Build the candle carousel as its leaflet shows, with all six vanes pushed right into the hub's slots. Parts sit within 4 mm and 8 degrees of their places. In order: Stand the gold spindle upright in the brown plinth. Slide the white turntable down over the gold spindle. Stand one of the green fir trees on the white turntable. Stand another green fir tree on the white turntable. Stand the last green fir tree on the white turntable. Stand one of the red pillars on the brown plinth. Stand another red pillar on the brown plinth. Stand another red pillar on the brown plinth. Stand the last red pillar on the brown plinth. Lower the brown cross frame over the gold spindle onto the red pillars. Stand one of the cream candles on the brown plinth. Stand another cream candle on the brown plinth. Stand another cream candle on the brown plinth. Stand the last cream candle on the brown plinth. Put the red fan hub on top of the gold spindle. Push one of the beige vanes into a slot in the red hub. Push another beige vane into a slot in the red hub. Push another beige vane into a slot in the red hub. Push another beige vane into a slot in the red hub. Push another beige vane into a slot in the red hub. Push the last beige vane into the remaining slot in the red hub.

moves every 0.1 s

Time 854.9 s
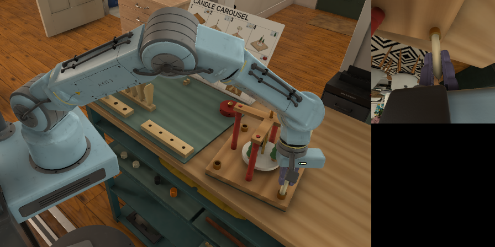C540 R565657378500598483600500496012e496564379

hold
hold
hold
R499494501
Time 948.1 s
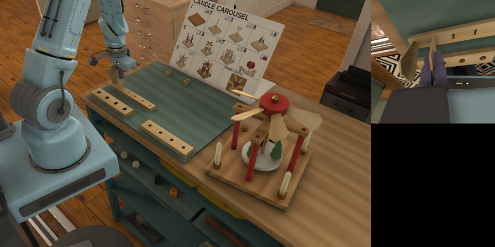C540 R441659503497600503573504432002e446537461

hold
hold
R500496500
R500488500
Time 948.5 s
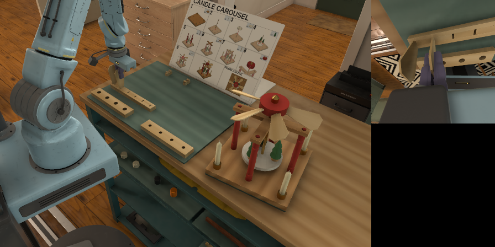C540 R442659503498600503573504432002e446537461

R500482500
R499483500
R500489500
hold
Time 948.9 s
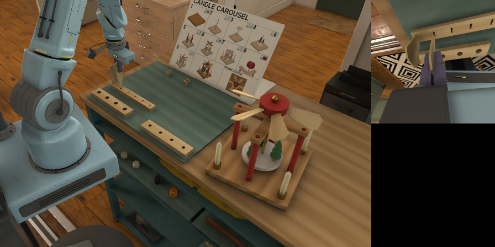C540 R441652503497600503573504432002e445533456

R500499500
hold
hold
R508496496497500499500
R518491491494501499500
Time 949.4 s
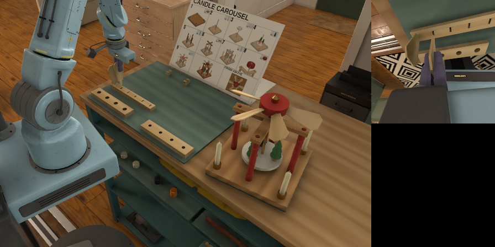C540 R442651503498600502573503432002e445533455

R529487484490502499500
R538486478485503498500
R544487474483503498500
R546488472482503498500
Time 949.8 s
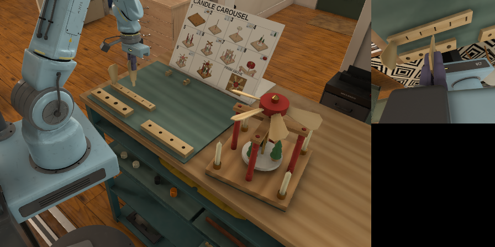C540 R458645493500598482571487430002e449532451

R547488472482503497500
R547488473481503497500
R548488473481504497500
R549489474482504497500e518512506
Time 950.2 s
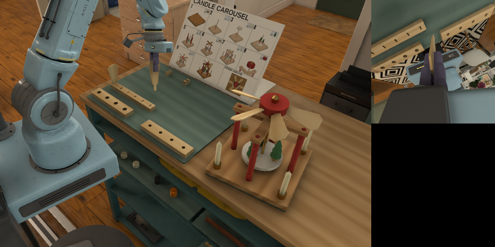C540 R476640483501591459567469433002e455535452

R548488476482503497500e519514507
R549488476481503498500
R549488478482503498500
R549487478482503497500
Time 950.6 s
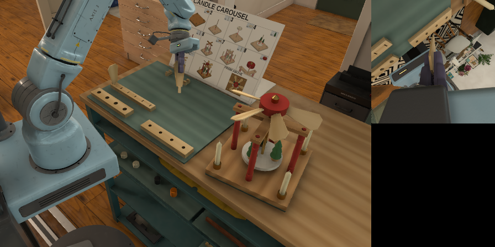C540 R500634470500575434561447441002e463542455

R549487479482502497500
R550487480481502497500
R550487480481503497500
R550487480481503497500
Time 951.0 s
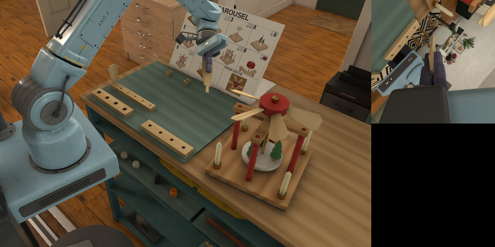C540 R522628461499554416557431455002e471553462

R550487480481503497500
R551487480481503497500
R549488481481502498500
R548489480481502498500
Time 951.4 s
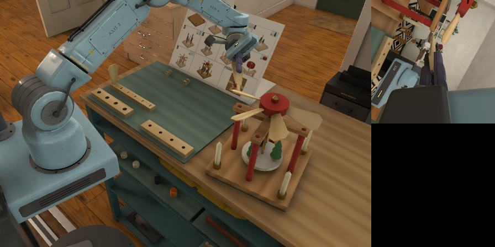C540 R541623453496533406553420470002e480570469

R545490479483502497500
R539491479485502498500
R527494481489501499500
R515498487493500499500
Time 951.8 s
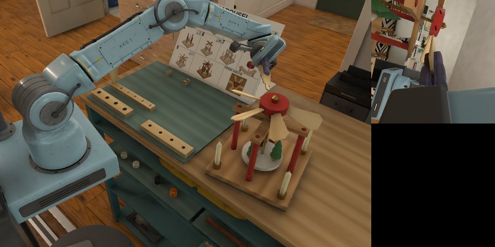C540 R559619443492509401550414488002e490588469

R506498493
hold
R500500500
hold
hold
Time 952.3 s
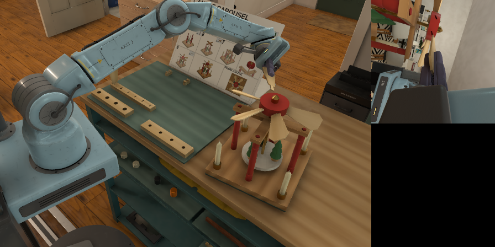C540 R561618441493506400549413491002e491589469

R500502496
R499503492499501500500
R498503491
R498502493
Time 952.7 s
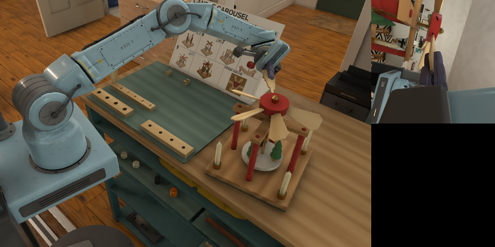C540 R561619438492505400549413491002e491588468

R499501494
R500501494
R500501494
R499500494e502495496
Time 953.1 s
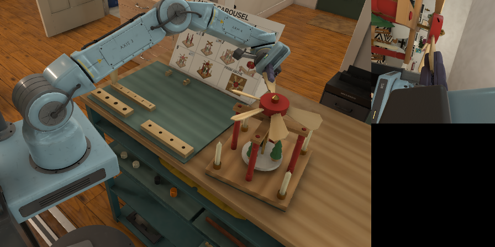C540 R560620436492505400549413491002e491587467

Re502496496
hold
hold
hold
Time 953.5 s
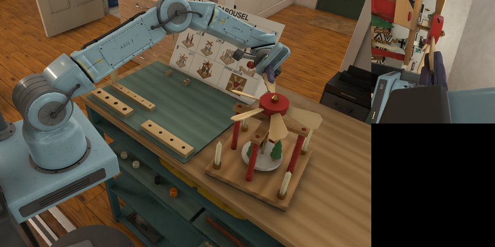C540 R560620435492505400549413491002e492586466

hold
R500500496500500499500
R500501492499500498500
R500501490
